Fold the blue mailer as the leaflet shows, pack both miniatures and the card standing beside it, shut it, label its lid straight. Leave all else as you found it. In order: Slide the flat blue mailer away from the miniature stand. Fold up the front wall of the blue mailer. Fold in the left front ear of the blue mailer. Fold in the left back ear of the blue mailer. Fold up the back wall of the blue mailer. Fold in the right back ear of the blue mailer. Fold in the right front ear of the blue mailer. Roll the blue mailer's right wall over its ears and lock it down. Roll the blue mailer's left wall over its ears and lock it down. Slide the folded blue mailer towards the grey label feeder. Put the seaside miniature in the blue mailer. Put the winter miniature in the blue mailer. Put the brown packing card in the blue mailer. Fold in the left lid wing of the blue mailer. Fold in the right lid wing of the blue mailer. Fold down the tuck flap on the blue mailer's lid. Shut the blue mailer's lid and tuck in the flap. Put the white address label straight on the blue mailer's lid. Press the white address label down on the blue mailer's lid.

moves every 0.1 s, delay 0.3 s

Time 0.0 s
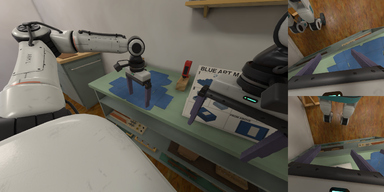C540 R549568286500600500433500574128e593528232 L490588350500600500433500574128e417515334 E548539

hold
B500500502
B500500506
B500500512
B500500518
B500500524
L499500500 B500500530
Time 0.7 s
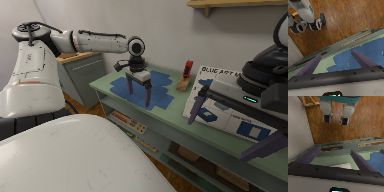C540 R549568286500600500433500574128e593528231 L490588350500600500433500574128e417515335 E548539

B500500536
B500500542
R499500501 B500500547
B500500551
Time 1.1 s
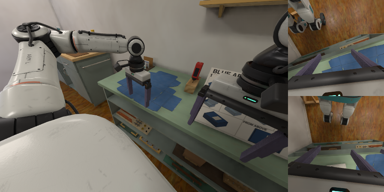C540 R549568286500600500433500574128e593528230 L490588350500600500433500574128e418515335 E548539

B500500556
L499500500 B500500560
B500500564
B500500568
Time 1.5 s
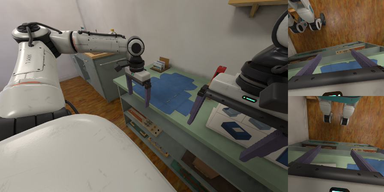C540 R548568286500600500433500574128e593528230 L490588350500600500433500574128e419516336 E548539

B500500572
B500500574
B500500576
B500500579
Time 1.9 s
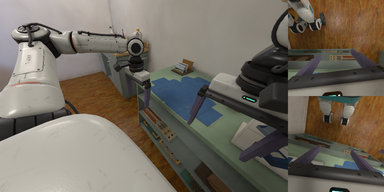C540 R548568286500600500433500574128e593528229 L489588350500600500433500574128e419516336 E548539

B500500581
B500500582
B500500582
B500500582
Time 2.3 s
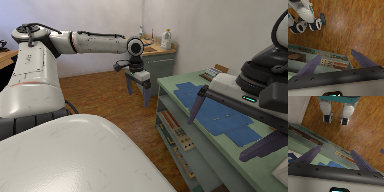C540 R548568286500600500433500574128e593528229 L489588350500600500433500574128e420516336 E548539

B500500583
B500500582
B500500581
B500500580
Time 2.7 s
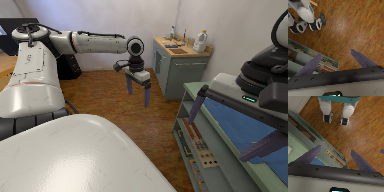C540 R548568286500600500433500574128e593528229 L489588350500600500433500574128e420516336 E548539

B500500578
B500500575
B500500572
B500500569
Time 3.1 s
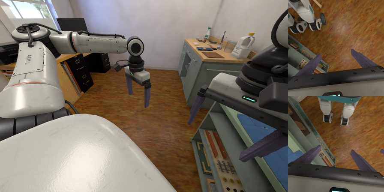C540 R548568286500600500433500574128e593528229 L489588350500600500433500574128e420516336 E548539

B500500566
B500500563
B500500558
B500500553
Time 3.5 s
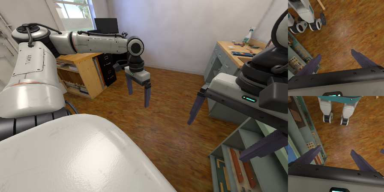C540 R548568286500600500433500574128e593528229 L489588350500600500433500574128e419516336 E548539

B500500548
B500500544
L501500500 B500500538
B500500532
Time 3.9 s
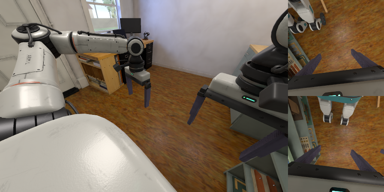C540 R548568286500600500433500574128e593528230 L489588350500600500433500574128e418516335 E548539

B500500527
B500500521
R501500499 B500500515
L501500500 B500500509
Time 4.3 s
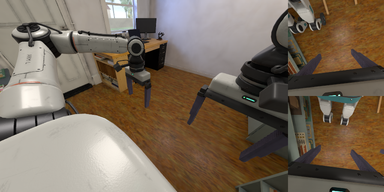C540 R548568286500600500433500574128e592528231 L490588350500600500433500574128e418516335 E548539

hold
B505500500
B512500500
B520500500
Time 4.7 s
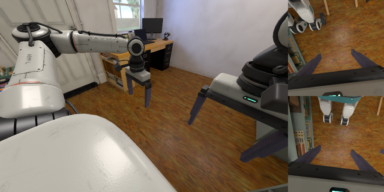C540 R549568286500600500433500574128e593528232 L490588350500600500433500574128e417515334 E548539

B528500500
B535500500
B541500500
B547500500
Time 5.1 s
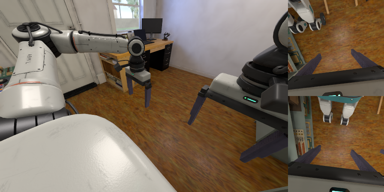C540 R549568286500600500433500574128e592528231 L490588350500600500433500574128e416515333 E548539

B553500500
B558500500
B561500500
B564500501
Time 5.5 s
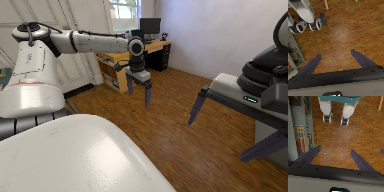C540 R549568286500600500433500574128e591528230 L490588350500600500433500574128e415515332 E548539

B567500501
B569500500
B569500500
B569500500
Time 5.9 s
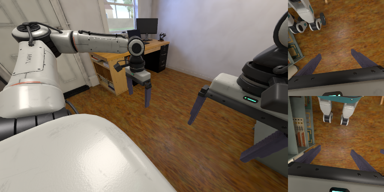C540 R549568286500600500433500574128e590528229 L490588350500600500433500574128e414515332 E548539

B568500500
B565500500
B562500500
B559500500
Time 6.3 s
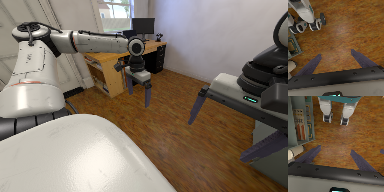C540 R549568286500600500433500574128e590528229 L490588350500600500433500574128e414515332 E548539

B554500500
B549500500
B543500500
B536500500
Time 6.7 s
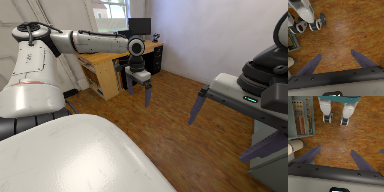C540 R549568286500600500433500574128e590528230 L490588350500600500433500574128e414515332 E548539

B529500500
B522500500
B515500500
B507500500
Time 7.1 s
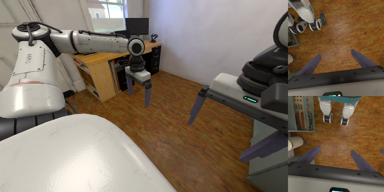C540 R549568286500600500433500574128e591528231 L490588350500600500433500574128e415515333 E548539

B501500498
B499500492
B500500485
B501500478
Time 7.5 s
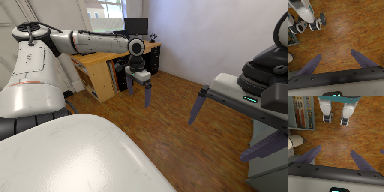C540 R549568286500600500433500574128e592528232 L490588350500600500433500574128e417515334 E548539

L501500500 B501500471
B500500465
B500500459
L501500500 B500500453
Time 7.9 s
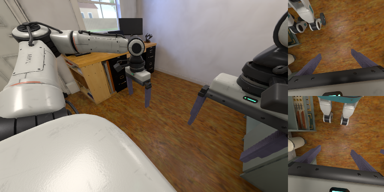C540 R549568286500600500433500574128e592528233 L490588350500600500433500574128e415515333 E548539

R501500499 B500500447
B500500442
B500500437
B500500433
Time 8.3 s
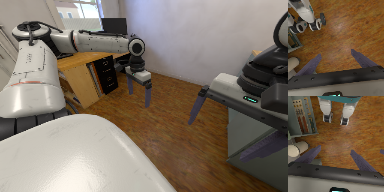C540 R549568286500600500433500574128e592528234 L490588350500600500433500574128e415515333 E548539

B500500429
B500500426
B500500423
L501500500 B500500421
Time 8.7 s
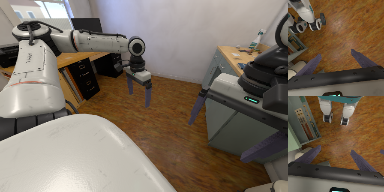C540 R549568286500600500433500574128e592528234 L490588350500600500433500574128e414515332 E548539

B500500420
B500500419
B500500418
B500500419
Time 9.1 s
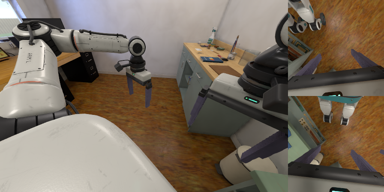C540 R549568286500600500433500574128e592528235 L490588350500600500433500574128e414514332 E548539

B500500420
B500500421
B500500423
B500500426
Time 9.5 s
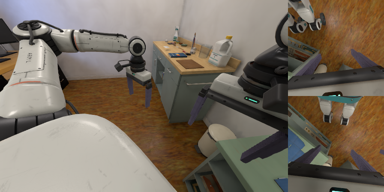C540 R549568286500600500433500574128e592528235 L490588350500600500433500574128e414514332 E548539

B500500429
B500500433
B500500437
L499500500 B500500442
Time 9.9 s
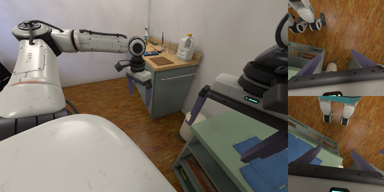C540 R549568286500600500433500574128e592528234 L490588350500600500433500574128e414514332 E548539

B500500447
B500500453
B500500458
B500500465
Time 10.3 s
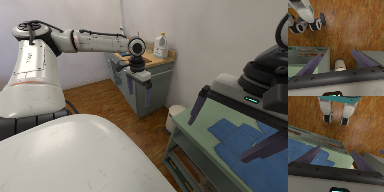C540 R549568286500600500433500574128e592528234 L490588350500600500433500574128e415514333 E548539

B500500471
R499500501 L499500500 B500500478
B500500485
L499500500 B500500492
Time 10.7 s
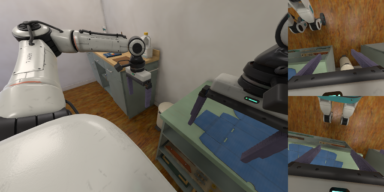C540 R549568286500600500433500574128e593528233 L490588350500600500433500574128e416515334 E548539

hold
hold
E499500
E485502
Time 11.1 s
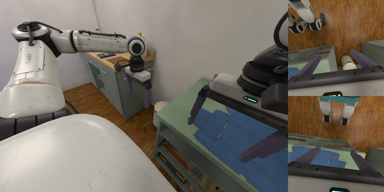C540 R549568286500600500433500574128e593528232 L490588350500600500433500574128e417515334 E548539

E457507
E423512
E393517
E375519
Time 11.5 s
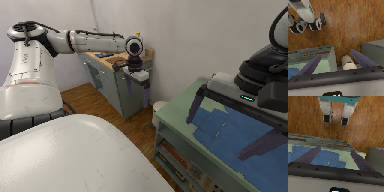C540 R547568288500600500431500572128e592528235 L486588350500600500431500572128e413515331 E547539

E372520
E386518
E413514
E449508
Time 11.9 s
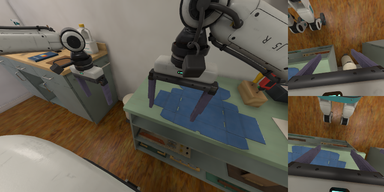C544 R515566304500600500406500534128e580527277 L433586332500600500406500533128e377514283 E520544

hold
hold
hold
hold
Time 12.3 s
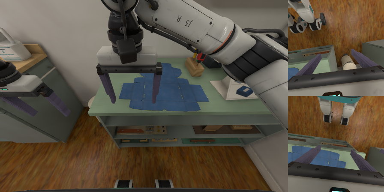C547 R488565306500600500400500498128e558526304 L401585303500600500400500498128e365512237 E499547

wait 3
L499501502501500500500
L498501505503499499500
L496502510505498499500
L493504515507498498500e497507494
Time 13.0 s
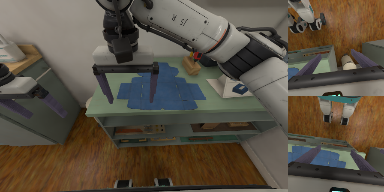C547 R487565306500600500400500496128e557526305 L400585302500600500400500496128e365512235 E498547

L491505520510497498500e496510491
L489505525513497497500e495515489
L487505530515497497500e494519489
L486504535517497497500e494523489
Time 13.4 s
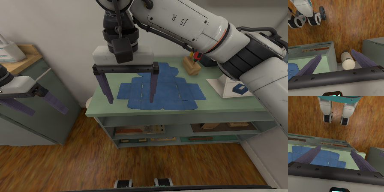C547 R487565305500600500400500496128e557526305 L397587307502600509400503493128e364515233 E498547

L487504538520497497500e495527489
L489502541522498497500e495533488
L491500544523499496500e498536492
L495498547525500497500e499540496
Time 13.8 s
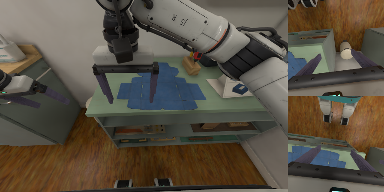C547 R487565306500600500400500496128e557525305 L391589321506594533401510490128e362522229 E498547

L502494550527501497500e502543500
L512490551528503497500e504545504
L524483552530506498500e508546512
L536474551531508498500e511544517
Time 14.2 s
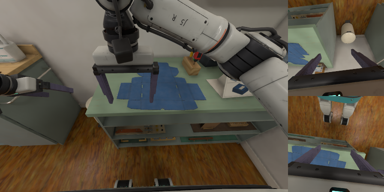C547 R487565305500600500400500496128e557526305 L388589341510576564402518494128e361538226 E498547

L548461548533510497500e514540523
L557450543534512497500e517537529
L564442536536513501500e521533535
L568438528538513508500e524527539
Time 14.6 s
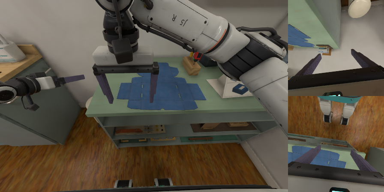C547 R487565306500600500400500496128e557526305 L400580364521540589403520513128e364557230 E498547

L563443521539512518500
L553455516539508527500
L550467511539505533500
L557476504539504536500
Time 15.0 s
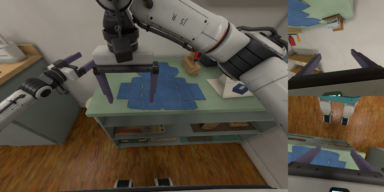C547 R487565306500600500400500496128e557525305 L428554379539492592408497539128e373571246 E498547

L566484498538506537500
L572493492538508538500e525493535
L575504486538509539500e526491533
L575516481537511539500e525486532
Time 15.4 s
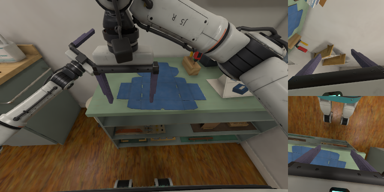C547 R487565306500600500400500496128e557525305 L453541383558467574431432524128e383573263 E498547

L570526478536514539500e525482531
L561536478535516539500
L550544479533517538500
L538550482531518538500
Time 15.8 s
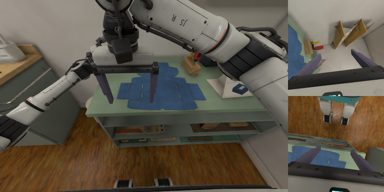C547 R487565306500600500400500496128e557526305 L486544376587476544484403480128e394569278 E498547

L524552486529519538500e526475521
L509551490527519537500e525477518
L497548495524518536500
L485542501521517534500
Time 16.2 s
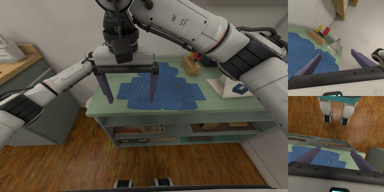C547 R487565305500600500400500496128e557526305 L507564368597518515524430433128e405559290 E498547

L476535505517517533500
L470527508515515532500e522477509
L467518509513513530500e519481506
L465511510510511527500
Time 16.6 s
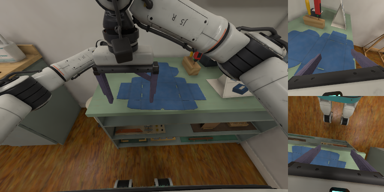C547 R487565306500600500400500496128e557526305 L504585366577563505527474407128e415548297 E498547

L465505511508509525500
L467500510507507522500
L471496509505506518500
L475495507504505515500e511491502
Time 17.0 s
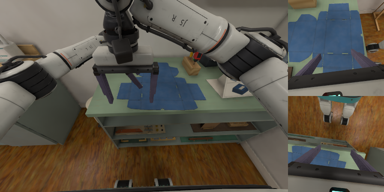C547 R487565306500600500400500496128e557526305 L489592371544589507513501401128e424539300 E498547

L481495506503503512500e509495501
L487496504502502508500
L492496502501501505500
hold
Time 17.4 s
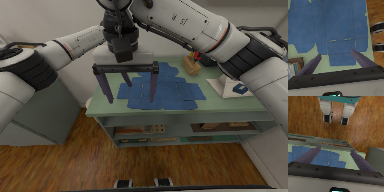C547 R487565306500600500400500496128e557525305 L477590374520597511503511401128e429531300 E498547

hold
hold
hold
hold
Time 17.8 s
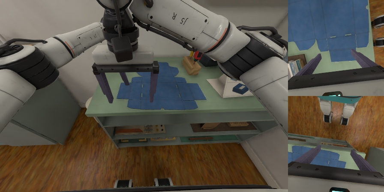C547 R487565306500600500400500496128e557525305 L474589375514598512501512401128e430530300 E498547

hold
L501501500
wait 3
R510509523497512503489e522494499 L500505500500500500460
R521518545494525507472e541489497 L500511500500500500460
R526520554493530509500e539500497 L500514501500500500460
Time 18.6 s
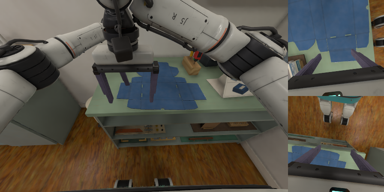C547 R487565306500600500400500496128e557525305 L474589375514598512501512401128e431530300 E498547

R524520554493530509460e529513498 L500515500
R523520553493529508464 L499527500500500500460
R524521553493529508469 L499537500500500500460
R524522553493529508500 L500526500500500500460
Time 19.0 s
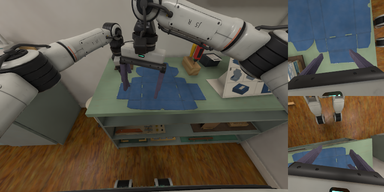C547 R495572324489599493406492532108e569524304 L474594375514598512501512401101e430533300 E498547

R523522551494529508497 L500508500500500500460
R522523549494529507500 L500500500500500500469
R521525548493529507500
R519527545493529508500
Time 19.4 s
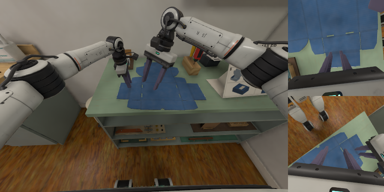C547 R506582348473596490431488571062e576532303 L474606375514598512501512401022e430539300 E498547

R516529541493529508500
R513534534493529508500
R510536525493527507500
R506524514496517504500
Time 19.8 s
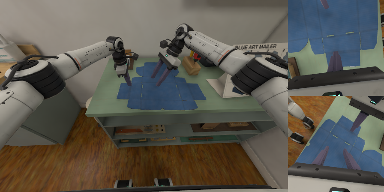C547 R515593368458591494470493595062e574538304 L474606375514598512501512401000e430539300 E498547

hold
hold
hold
R500509501500500500500 L500509500
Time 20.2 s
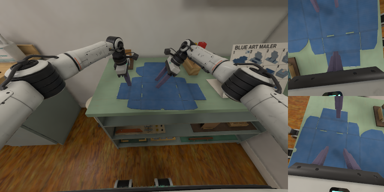C547 R519605377450586500501500600062e571545304 L474606375514598512501512401000e430539300 E498547

R500517501 L500517501
R499517500 L500518501
R499513500 L500514500
R500507500 L501508499
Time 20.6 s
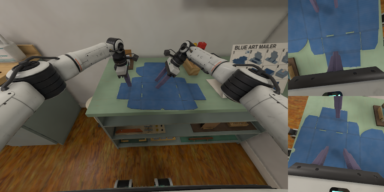C547 R519608377450586501501500600062e571546304 L474608375514598512501512401000e430539301 E498547

R500505499 L501507498
R500505490 L501506488
R500505478 L500506476
R499505472499499500500 L499507469499500500500
